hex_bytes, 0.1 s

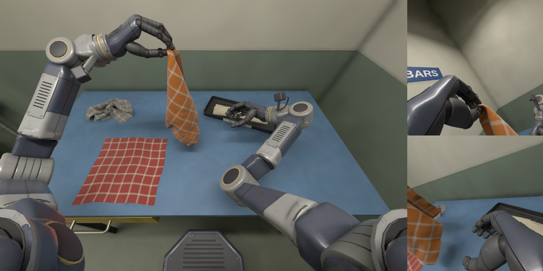R 113 450 434, -83 53 -16, -19 0 98, 50, tips 15 14 124, 21 79 125, 4 80 125, -12 81 122, -28 82 109. L -93 180 426, 85 47 22, -46 88 -11, 0, tips 15 -42 123, 20 -56 125, 4 -54 125, -12 -50 122, -28 -51 109. Base. Head 0 52. Camera 1463, 0 79 61, 100 0 0

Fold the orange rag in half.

80080080080080080079D80080080080080080080080080080080080080080080082D7EC82089583E818FFE800800800800800800800800800800800800800800800800800800800800
